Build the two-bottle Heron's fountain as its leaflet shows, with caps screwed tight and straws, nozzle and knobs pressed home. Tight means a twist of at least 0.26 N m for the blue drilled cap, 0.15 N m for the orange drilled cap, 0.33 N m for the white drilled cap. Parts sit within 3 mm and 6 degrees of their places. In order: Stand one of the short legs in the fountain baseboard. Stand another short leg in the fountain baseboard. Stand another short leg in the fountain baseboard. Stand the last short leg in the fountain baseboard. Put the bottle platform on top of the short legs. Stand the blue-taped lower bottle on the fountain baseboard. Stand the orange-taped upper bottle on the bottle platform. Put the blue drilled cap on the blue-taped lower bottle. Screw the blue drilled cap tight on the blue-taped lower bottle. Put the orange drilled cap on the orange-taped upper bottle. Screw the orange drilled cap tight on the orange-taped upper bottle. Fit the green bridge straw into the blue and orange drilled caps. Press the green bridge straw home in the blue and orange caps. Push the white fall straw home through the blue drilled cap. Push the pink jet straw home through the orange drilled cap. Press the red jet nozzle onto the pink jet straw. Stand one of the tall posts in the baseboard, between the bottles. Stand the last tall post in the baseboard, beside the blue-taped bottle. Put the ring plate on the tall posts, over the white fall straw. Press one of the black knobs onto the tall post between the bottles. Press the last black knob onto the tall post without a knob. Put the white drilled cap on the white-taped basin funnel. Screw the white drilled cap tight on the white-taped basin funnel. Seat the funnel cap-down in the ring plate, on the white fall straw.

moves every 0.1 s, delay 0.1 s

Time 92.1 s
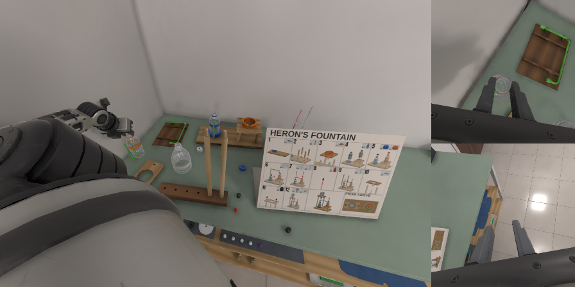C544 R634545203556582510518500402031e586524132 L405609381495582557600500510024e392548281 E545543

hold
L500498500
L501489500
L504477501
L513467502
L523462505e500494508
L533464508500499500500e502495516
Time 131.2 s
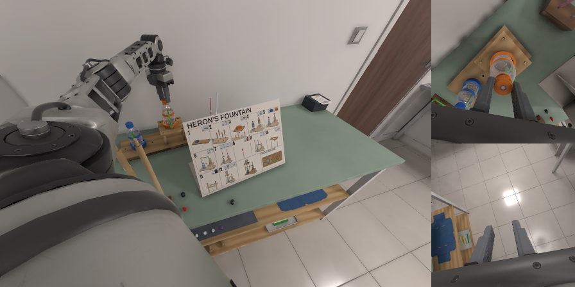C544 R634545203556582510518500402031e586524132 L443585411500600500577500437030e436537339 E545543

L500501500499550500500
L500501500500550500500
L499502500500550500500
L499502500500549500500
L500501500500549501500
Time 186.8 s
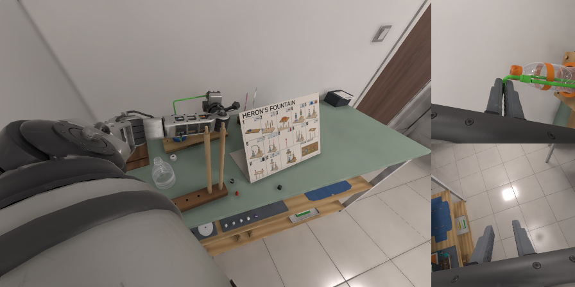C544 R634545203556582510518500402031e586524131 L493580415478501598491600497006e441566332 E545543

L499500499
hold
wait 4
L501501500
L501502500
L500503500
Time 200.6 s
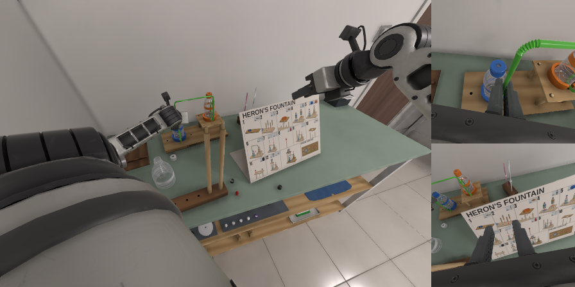C544 R564553358478570568595500531031e584537253 L456603400487559580599503514005e414576303 E545543

hold
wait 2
L500501500
L500502500
L500503500
L500502500
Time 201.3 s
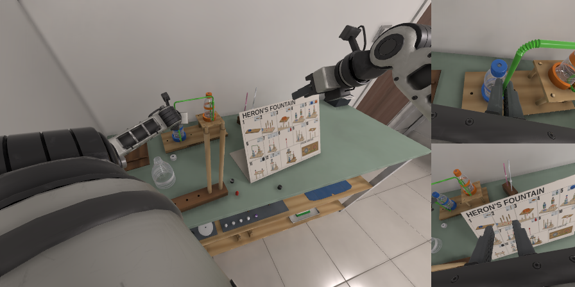C544 R564553358478570568595500531031e584537253 L456603400487559580599503514005e414576303 E545543

L500501500
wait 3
L500501499
L500503499500501498500
L500505500501501497500
L499507500501501498500e498500496
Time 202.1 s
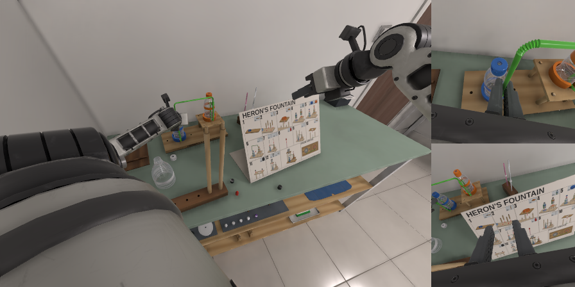C544 R564553358478570568595500531031e584537253 L456604400488559580599502513005e414577302 E545543

L500508500
L500507500
L500509500
L499510500
L499508500
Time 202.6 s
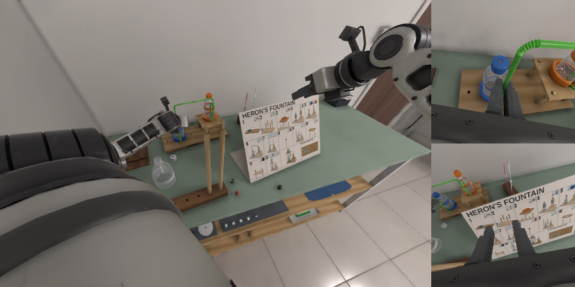C543 R564553358478570568595500531031e584537253 L456607400490558581599500512005e414578301 E545543

L498504501
L499500501
L499498500
L499496500
L500496500
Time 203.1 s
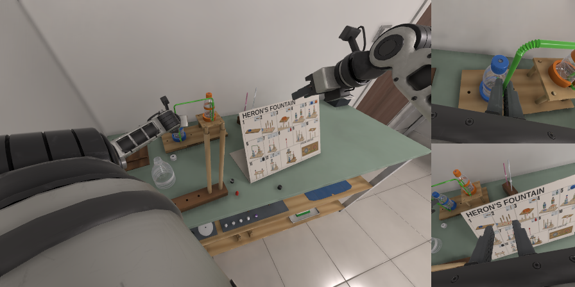C544 R564553358478570568595500531031e584537252 L456606400490558581599500512005e414577301 E545543

hold
L500499500
hold
hold
hold
L500503499
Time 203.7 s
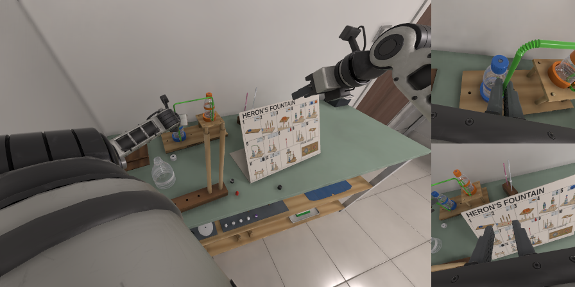C544 R564553358478570568595500531031e584537253 L456605400490558581599500512005e414577301 E545543

L501505499
hold
hold
L500501500499500499500
hold
hold
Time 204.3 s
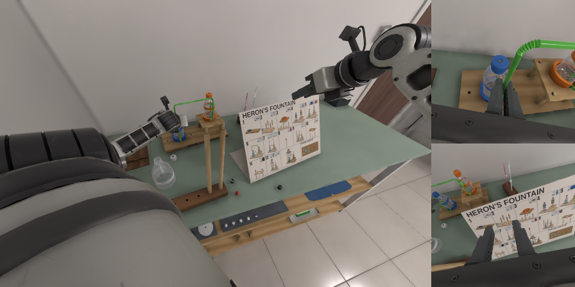C544 R564553358478570568595500531031e584537253 L456606400490558581599500513005e414577301 E545543

L500501499499500500520
hold
hold
hold
hold
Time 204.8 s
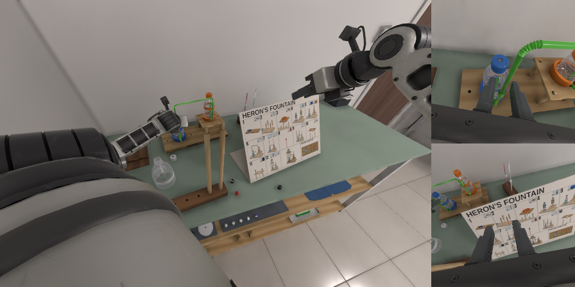C544 R564553358478570568595500531031e584537253 L456607400490559580599500513025e414577301 E545543

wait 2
R507500488499505500500e514501489 L502491488
R514500476498510500500 L503481475499499499500
R521498465498512500500 L504473467494494497500
R524499459498512501500 L504469464489489495500e499495507
R526500456498512501500 L504467464486487494500
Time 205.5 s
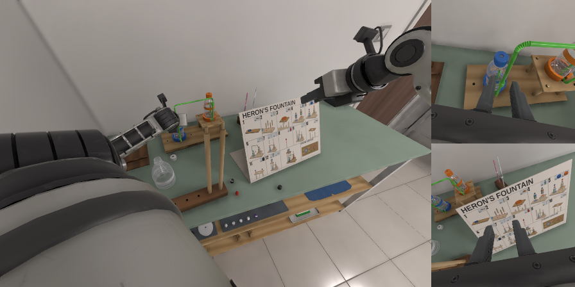C544 R569552349486571569598500519031e593539246 L457599391488562578599499516025e412577299 E545543

R526499454498512501500 L506465465485487494500
R526498454497511501500 L510463468486487494500e513489531
R526498455497511500500 L514462472486488494500e508471540
R525499457497511500500 L519464480486488495500e500445547
R523500459498510501500e516498466 L523466487487489496500e499426545
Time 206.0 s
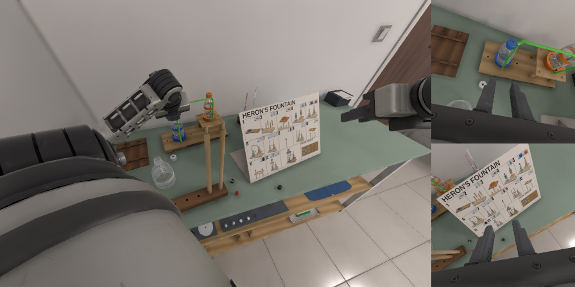C544 R583552324501573568600502497031e607542226 L462580373481581556592494539025e416570312 E545543

R518499467498508501500 L520473493490491497500e501428532
R513499478498506500500 L511483498493493497500e498437515
R508500485499504500500e502498493 L506490503494494497500e496431505
R507500486499503500500 L510491503495495498500e503433504
R509500485499503500500 L515490502496496498500e510449504
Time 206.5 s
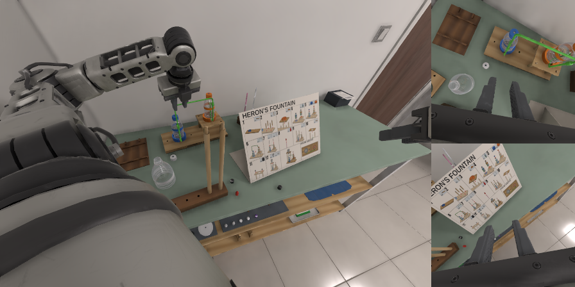C544 R592551308510575565598502483031e613541213 L470568370478590538584497554025e415532326 E545543

R509499485499504501500 L515491502496497497500e514464504
R512500479499505501500 L514491505495496497500e514469503
R518498467499508500500 L517490508493494497500
R525498457498511500500 L518490508493494497500
R526499453497512501500 L511494504
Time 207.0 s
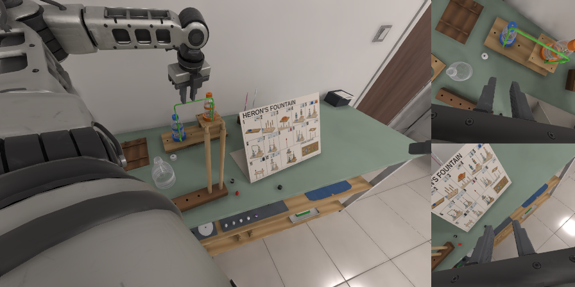C544 R599551296516576563596502473031e615541202 L478563372479594527579499561025e423509329 E545543

R525499453497512501500
R525498453498511500500
R526499453498511500500
R526500453497512501500
R525499454497512501500
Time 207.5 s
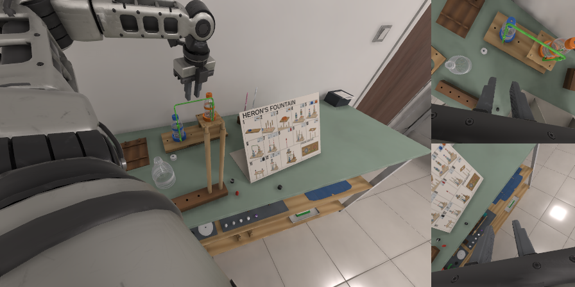C544 R613550270528579555588502452031e615539178 L481561373480595524577500563025e426505329 E545543

R525498454498512501500
R524498456498513500500
R521499461497513500500
R515499472497510501500
R507500487499505501500
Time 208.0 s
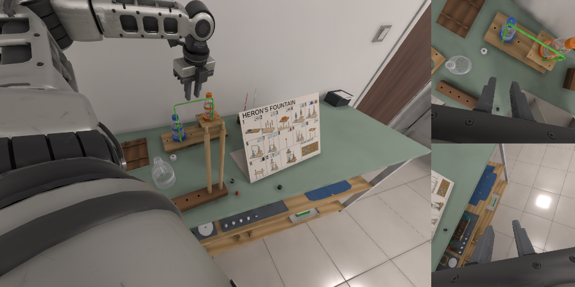C544 R626549246539581543574500433031e608535157 L481561373480595524577500563025e426505330 E545543

R502500497500502500500
hold
hold
B500500498
B500500492
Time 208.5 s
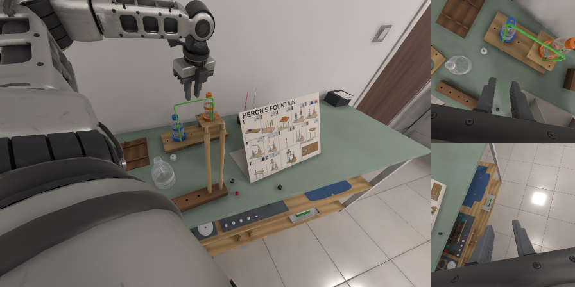C544 R628549242541582541571500429031e607534154 L481561373480595524577500563025e426505329 E545543

B500500482
B500500472
R500501499 L501500500 B500500463
B500500454
R500500499 L501500500 B500500446
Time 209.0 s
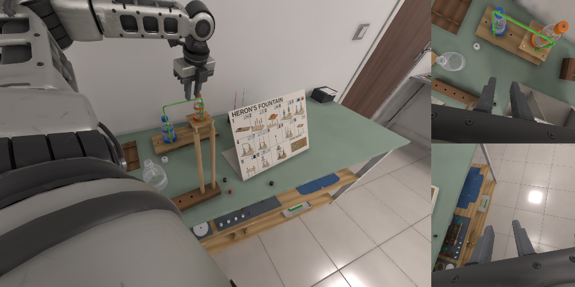C544 R628549242541582541571500429031e607534154 L481561373480595524577500563025e426505329 E545543

B500500440
B500500434
L501500500 B500500429
B500500425
B500500422
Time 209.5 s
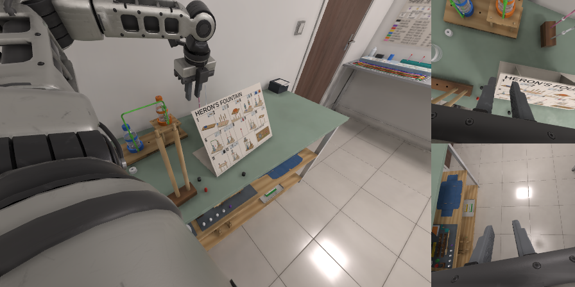C544 R628549242541582541571500429031e606534154 L482562373480595524577500563025e427505330 E545543

R500500499 B500500420
B500500420
B500500422
B500500425
B500500428
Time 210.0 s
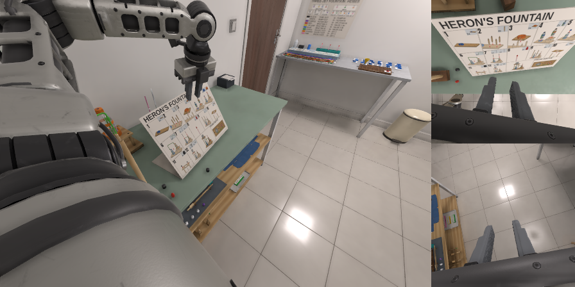C544 R628549242541582541571500429031e606534154 L482562373480595524577500563025e427505330 E545543

B500500432
B500500438
R500500501 B500500446
L499500500 B500500453
B500500462
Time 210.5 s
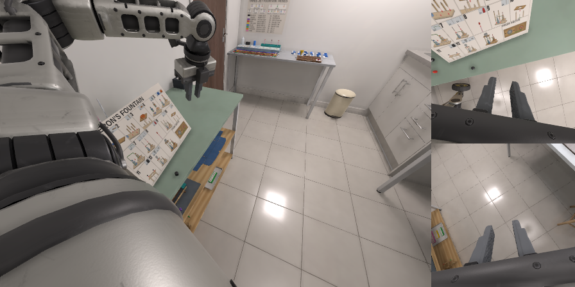C544 R628549242540582541571500429031e606534154 L482561373480595524577500563025e427505330 E545543

B500500471
R500500501 L499500500 B500500480
B500500490
L499500500
L499500500
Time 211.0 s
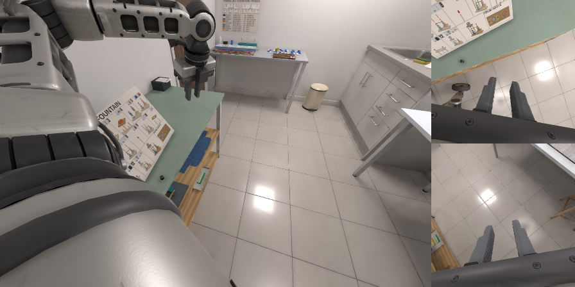C544 R628549242541582541571500429031e607534154 L481561373480595524577500563025e427505330 E545543

hold
hold
hold
B501500503
B505500510
B510500519
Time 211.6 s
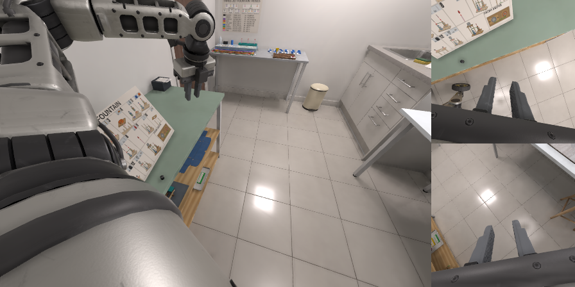C544 R628549242541582541571500429031e607534154 L481561373480595524577500563025e426505330 E545543

B516500529
L500501501 B520501539
R500500502 L499500501 B525501547
B529502554
B532502561
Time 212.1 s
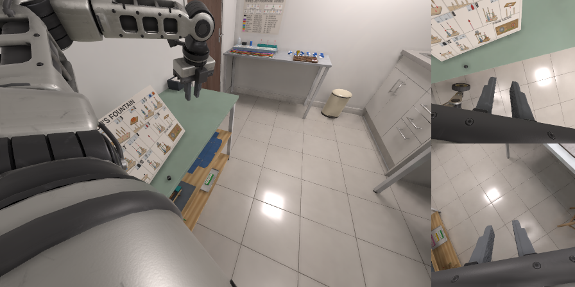C544 R628549243541582541571500429031e607534155 L481561373480595524577500563025e426506330 E545543

L500501500 B534502567
B537502572
R500500501 L499500500 B539503576
B540503578
B541503579
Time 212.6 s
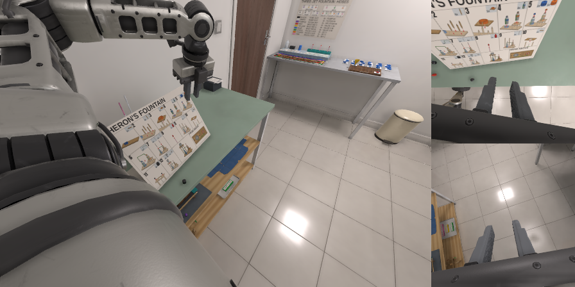C544 R628549243540582541571500429031e607534155 L481561373480595524577500563025e426506329 E545543

B541503579
B540503578
B539503576
B537502572
B535502567
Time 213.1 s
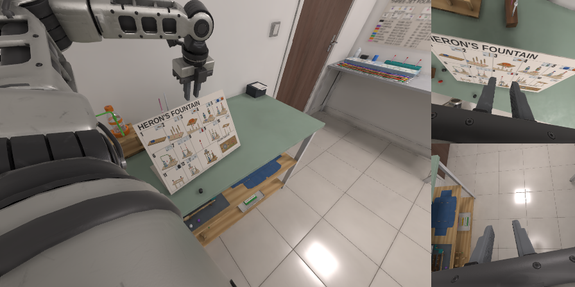C544 R628549243540582541571500429031e607534155 L480561373481595524577500563025e426506329 E545543

B532502561
R499500499 B528502554
L500500500 B524501546
B519500538
B515500529
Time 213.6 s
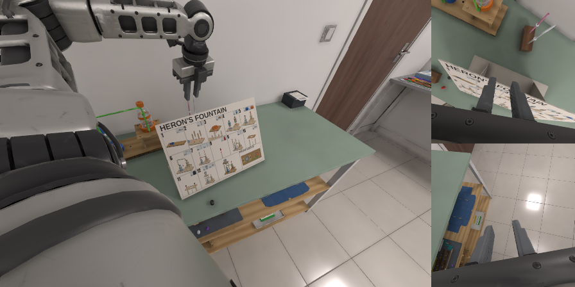C544 R628549243541582541571500429031e607534155 L481561373481595524577500563025e426506329 E545543

R500499499 B510500520
R500499499 L501500500 B505500510
R500500498
R500500498
hold
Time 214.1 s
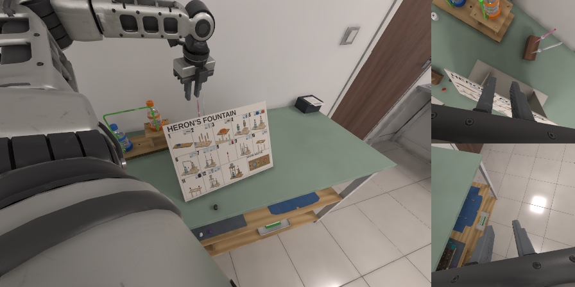C544 R628549243541582541571500429031e607534154 L481561373480595524577500563025e426505329 E545543

hold
hold
hold
L500485500
L500468500
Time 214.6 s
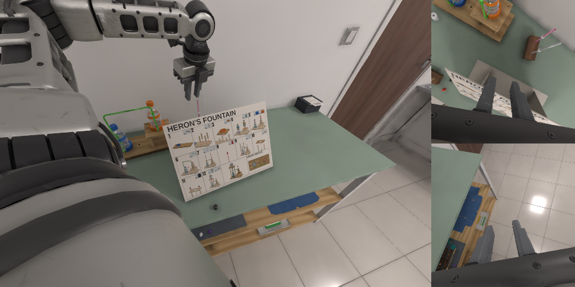C544 R628549242541582541571500429031e607534154 L481561373480595524577500563025e426505329 E545543

L500456500
L500450500
L500447500
L500447500
L500453500e512475490
